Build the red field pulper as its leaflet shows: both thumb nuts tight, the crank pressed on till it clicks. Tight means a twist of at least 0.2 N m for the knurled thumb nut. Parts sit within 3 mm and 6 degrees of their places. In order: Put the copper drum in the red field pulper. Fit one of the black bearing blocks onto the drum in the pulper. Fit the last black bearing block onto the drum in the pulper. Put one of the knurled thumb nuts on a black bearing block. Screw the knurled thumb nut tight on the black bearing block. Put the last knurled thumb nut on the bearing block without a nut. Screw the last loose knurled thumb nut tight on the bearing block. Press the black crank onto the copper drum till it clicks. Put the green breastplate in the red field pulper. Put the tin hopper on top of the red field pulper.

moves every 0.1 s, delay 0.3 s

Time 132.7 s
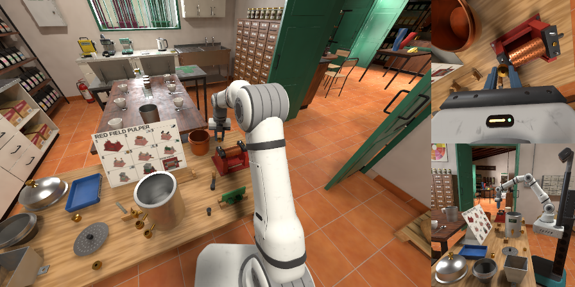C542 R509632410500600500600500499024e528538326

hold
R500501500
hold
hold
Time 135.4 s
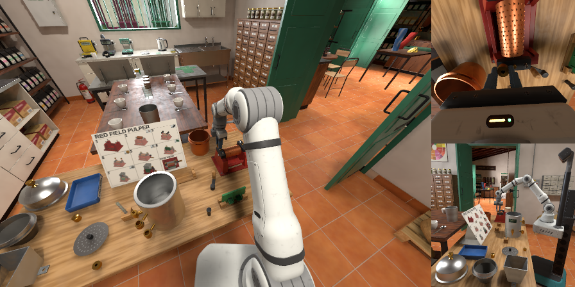C542 R509642410500600501523501403024e527541329

R500501499500561500500
R500501499500561500500
R500501499500561501500
R500501499500562501500
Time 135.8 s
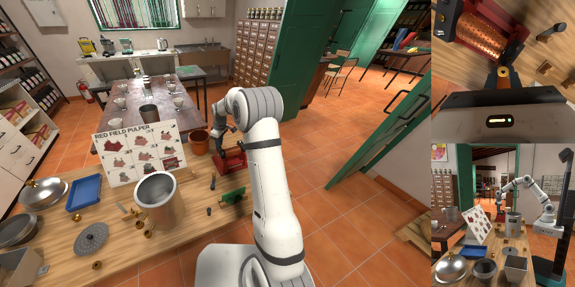C542 R509642410500600502438501421024e527541329

R500501499500562501500
R500500499500561501500
R500500499500561501500
R500500499500561501500
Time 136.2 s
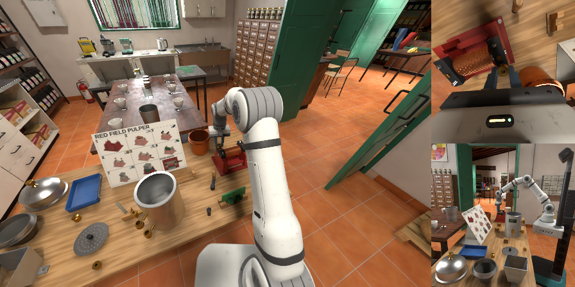C542 R509642410500600502400500499024e527541329

R500500499500561501500
R500500499500561501500
R500500499501561501500
R500500499501561501500
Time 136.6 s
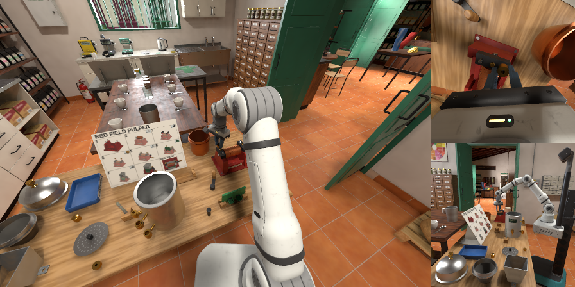C542 R509643410501600501437500578024e526541329

R500500499501561501500
R500500499501561501500
R500500499500561501500
R500499499500557501500
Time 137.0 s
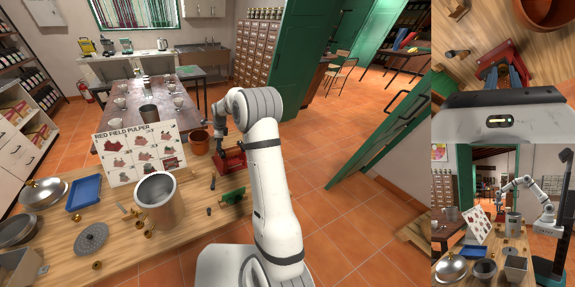C542 R509643410500600501521499598024e527541329

R500499499500537500500
hold
hold
R500499499500500500500
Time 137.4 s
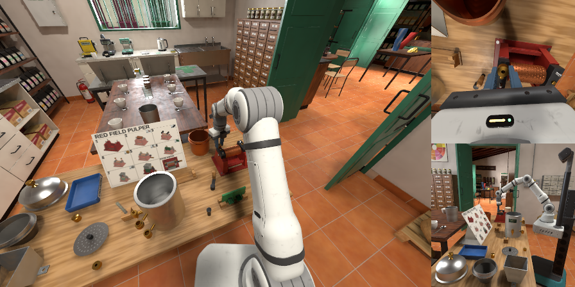C542 R509643410500600501587499550024e527541329

hold
R500500499500500500514
R500500499500500500512
hold
R500499500
R500499500500496500500
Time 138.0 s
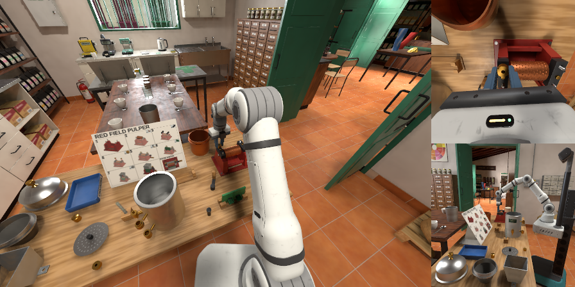C542 R509643410500600502589499545024e527541329

R500500500500476500500
R500500500500455500500
R500500500500445500500
R500500500500443500500
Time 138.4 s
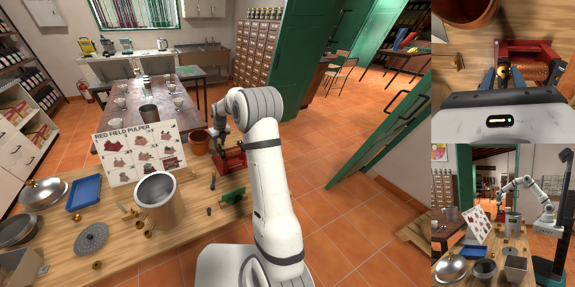C542 R509643410500600501586499550036e527541329

R500500500500442500500
R500499500500442499500
R500499500500443499500
R500499500500443500500
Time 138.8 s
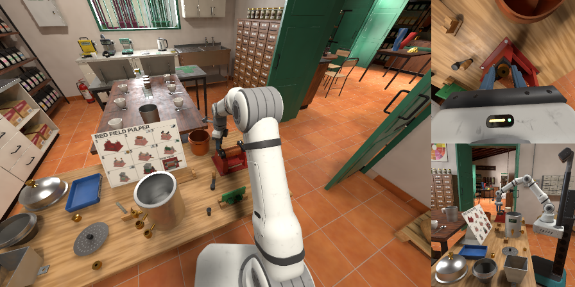C542 R509643410500600501524499597036e527541329

R500500500500442500500
R500500500500442500500
R500500499500443499500
R500500500500443499500
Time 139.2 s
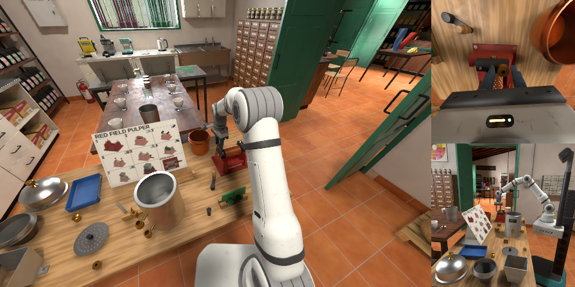C542 R509642410500600501443499582036e527541329

R500500500500442500500
R500500500500442500500
R500500500500443499500
R500499500500443499500
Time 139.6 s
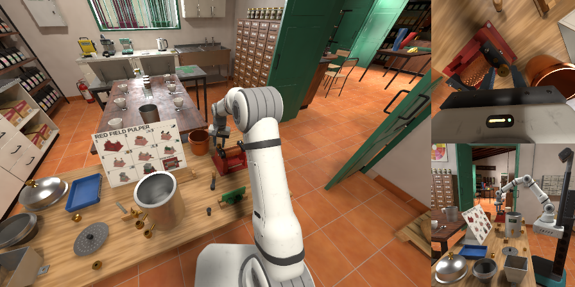C542 R509643410500600501401500512036e527541329

R500499499500442499500
R501500499500442500500
R500500500500443500500
R500500500500443500500
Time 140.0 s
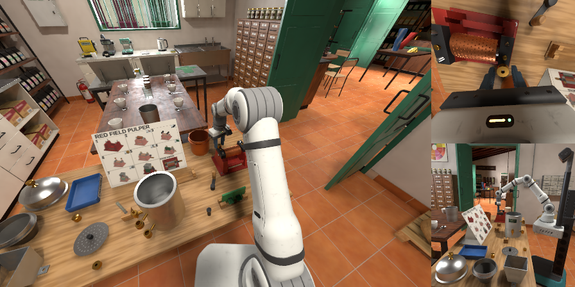C542 R509643410500600501425501434036e527541329

R500500500500442499500
R500499500500442499500
R500499500500443500500
R500500500500443500500
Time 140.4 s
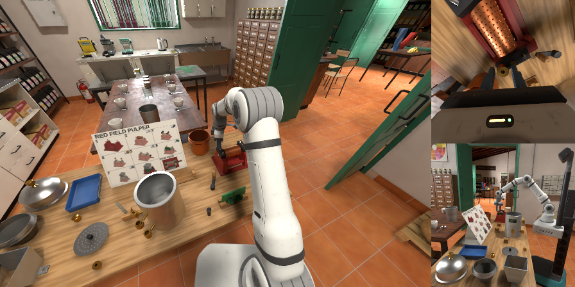C542 R509643410500600501500501400036e527541329

R500500500500442500500
R500500500500446500500
R500500500500466500500
hold
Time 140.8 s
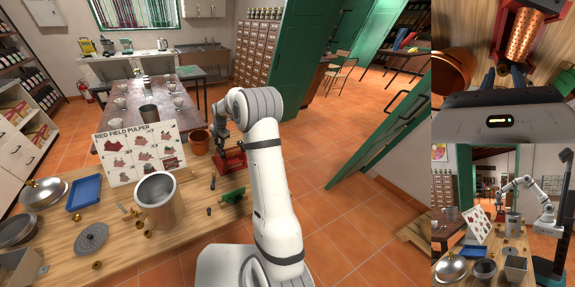C542 R509642410500600501567501426036e527541329

R500500499501498500500
hold
R500499500
R500499500500500500464
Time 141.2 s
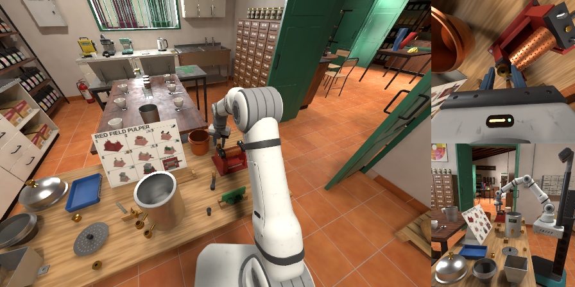C542 R509643410500600501595501469036e527541329

R500500500
hold
hold
hold
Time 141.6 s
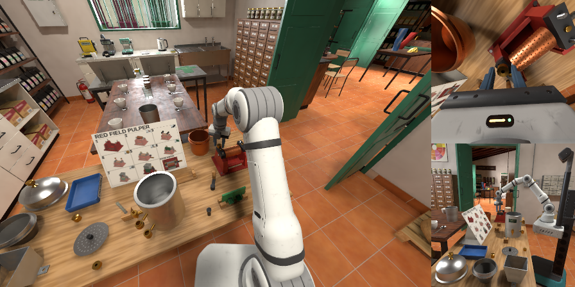C542 R509643410500600502595501470031e527541329

hold
R500500500500504500500
R500500500500524500500
R500500500500545500500
R500500500500556500500
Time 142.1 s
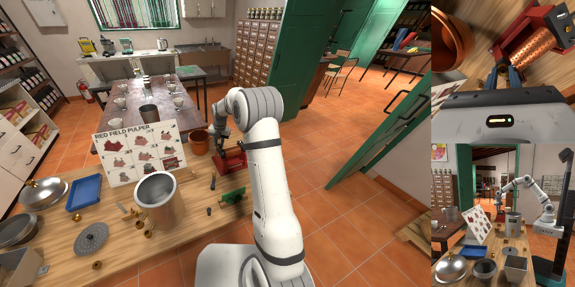C542 R509643410500600502595501469024e527541329

R500500500500558501500
R500500500500558501500
R501500500500558501500
R501499499500558501500
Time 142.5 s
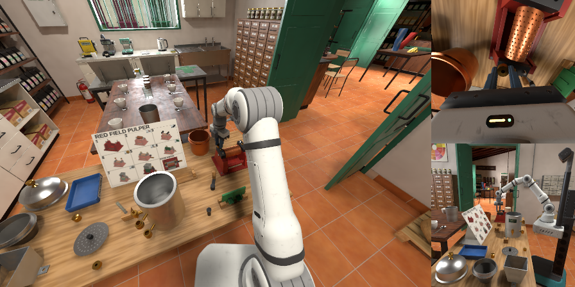C542 R509643410500600502557501418024e527541329

R501499499500558501500
R501499499500558501500
R501499499500558501500
R501499499500558500500
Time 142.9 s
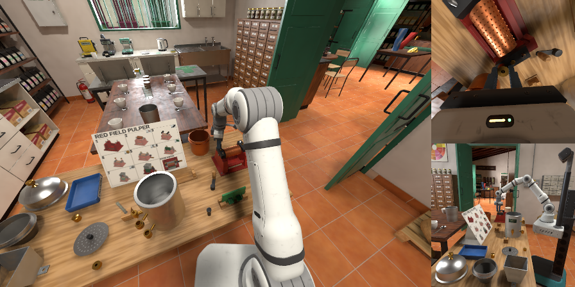C542 R509643410500600501476501403024e527541329

R500499499500558500500
R500499499500558501500
R500499499500558501500
R500499499500558501500
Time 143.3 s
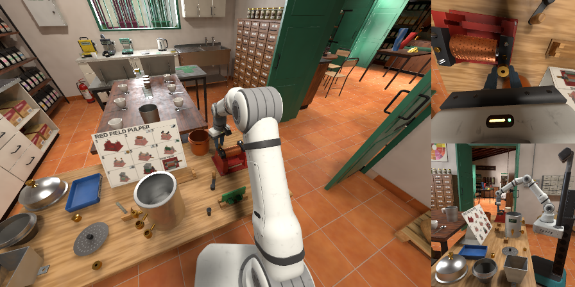C542 R509643410500600501411501454024e527541329

R500499499500558501500
R500499499500558501500
R500499499500558501500
R500499499501558501500
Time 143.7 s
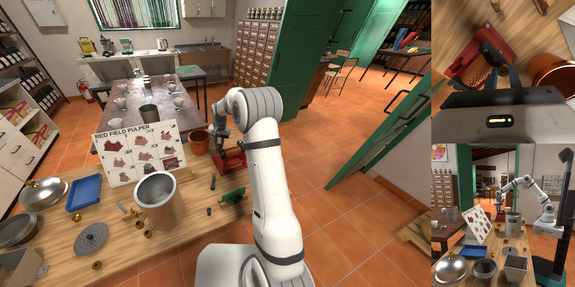C542 R509643410500600501407500537024e527541329

R499499499501558501500
R499499499501558501500
R499499499501558501500
R499499499501558501500
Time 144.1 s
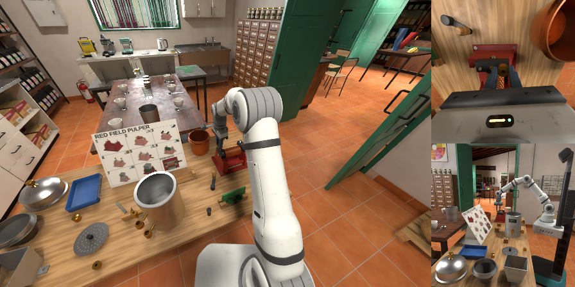C542 R509643410500600501466499594024e527541329

R499499499501558501500
R499499500501558501500
R500499500500554501500
R500499500500534500500
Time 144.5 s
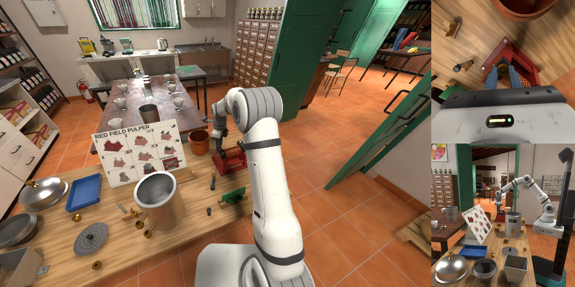C542 R509643410500600501549499587024e527541329

R500499500500513500500
hold
hold
hold
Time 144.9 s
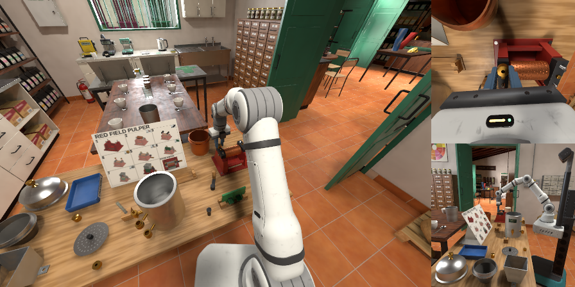C542 R509643410500600501590499543024e527541329

hold
R500498500
hold
hold
R500498500501500500514
R500498500501500500512
R500498500500500500500
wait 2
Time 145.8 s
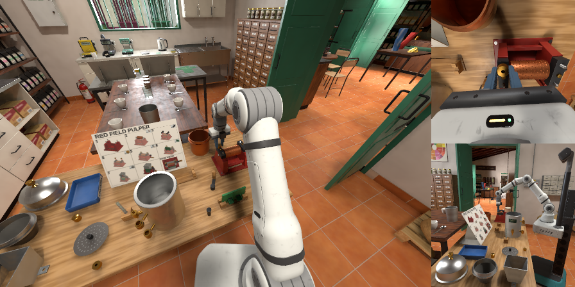C542 R509643410500600501591500542024e527541329

hold
R500500499500487500500
R500500499500465500500
R500499500500449500500
